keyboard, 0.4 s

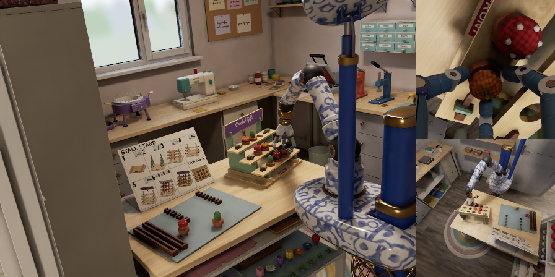R 312 758 1850, -8 99 6, -75 -10 65, 46, tips 0 -31 146, 27 16 147, -26 16 146. Base. Camera 1661, -3 33 94, 99 10 0

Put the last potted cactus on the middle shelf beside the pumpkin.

> a39 r44 s44 i2 q10 j1 x4 thumb 0 3 0 index -3 -2 0 middle 3 -2 0
